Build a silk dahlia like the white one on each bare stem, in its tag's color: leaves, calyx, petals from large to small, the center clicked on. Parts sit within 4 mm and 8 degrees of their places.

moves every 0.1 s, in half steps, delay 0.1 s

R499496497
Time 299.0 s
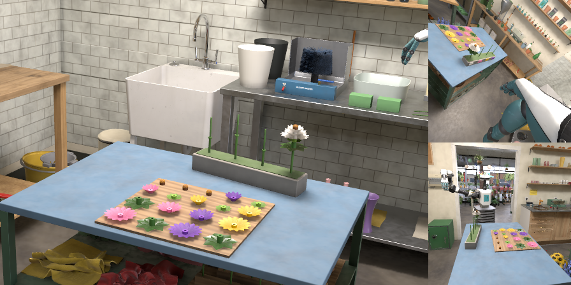C518 R684594782500600500401500512096t515488623i521606624m504606625r487607622l472604602e762595751

hold
R500496500
R500496504501502503500
R502494510502502505500
R502494514501504507500
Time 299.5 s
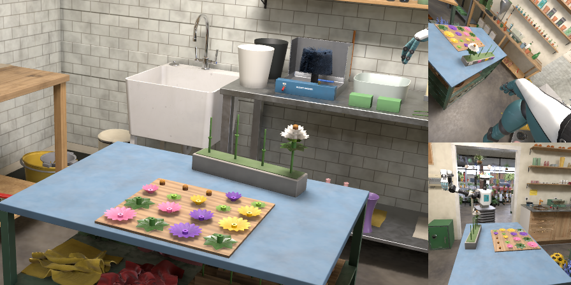C518 R684594783499600500401499513096t515488623i521606624m504606625r487607622l472604602e762596751

R502492519500504509500
R503492523499506511500
R503490528501506512500
R504490530500508513500
R503490532502508514500
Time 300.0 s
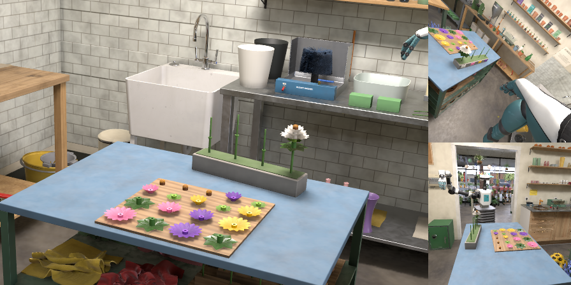C518 R684592790490600501402490517096t515488623i521606624m504606625r487607622l472604602e759602753

R499492535500510515500
R497492536499510517500
R495492535499510517500e450544512
R489492533499510517500e444540512
R486490531497512516500e441530508
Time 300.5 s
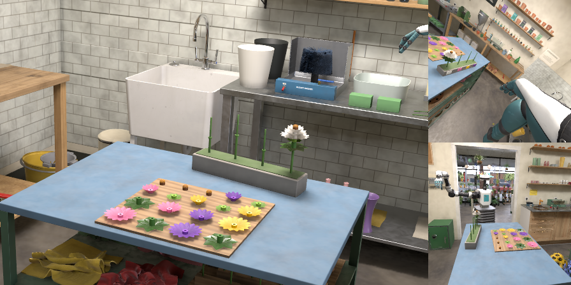C518 R684590799476597501406476526096t515488623i521606624m504606625r487607622l472604602e751611756

R481488527494512517500e437524504
R477484522494510517500
R469482519492510516500
R461480513493508515500
R446476504491506514500
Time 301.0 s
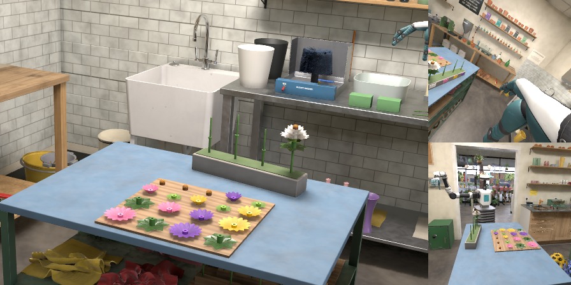C518 R677587806461592498414464536096t515488623i521606624m504606625r487607622l472604602e735617757

R428476493491504511500
R410478481488502508500
R394484467488500503500
R380492454489498499500
R368500442489496495500
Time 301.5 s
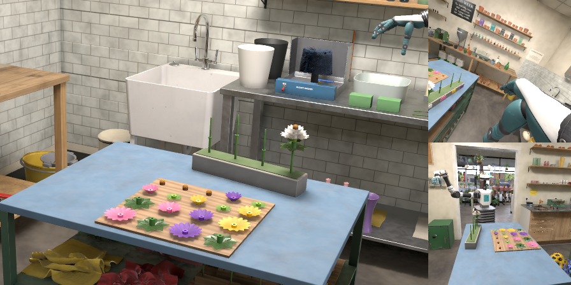C518 R656583802455589490417462541096t515488623i521606624m504606625r487607622l472604602e711612751

R360508431491492491500
R359516420492492488500
R360522407495490487500
R365526396498490486500
R377526390500490485500
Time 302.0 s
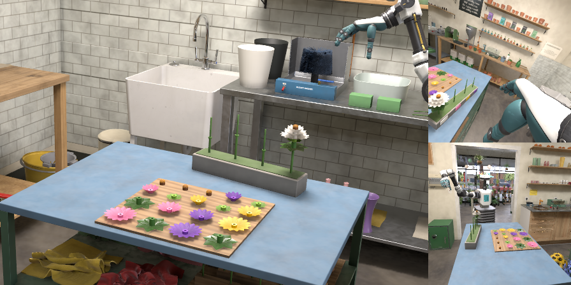C518 R620587783464591480411474538096t515488623i521606624m504606625r487607622l472604602e687606736

R386526384501490483500
R397522380503490484500
R406522375505490485500
R416522376509490486500
R426522378510490487500
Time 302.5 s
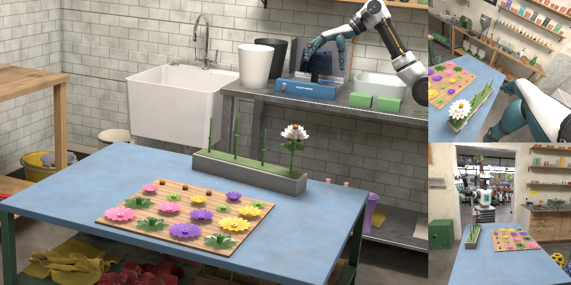C518 R593594753480596480405486529096t515488623i521606624m504606625r487607622l472604602e672602717

R438520381510490487500
R446518383510490487500
R456516390511492490500
R464514397513492491500
R469514404512492492500
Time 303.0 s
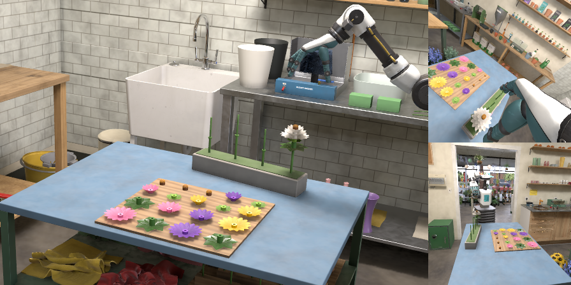C518 R580600727491599487402494521096t515488623i521606624m504606625r487607622l472604602e664599698

R477510412510492493500
R483510422510494493500
R487508432510494493500
R490506445509494495500
R494504455
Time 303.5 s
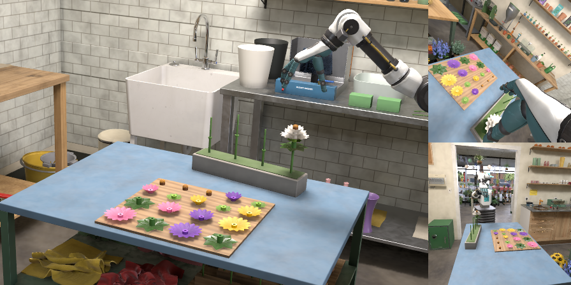C518 R573604706499600497401499514096t515488623i521606624m504606625r487607622l472604602e661598684

R498502466504498500500
R501500478503498499500
R501498487
hold
hold
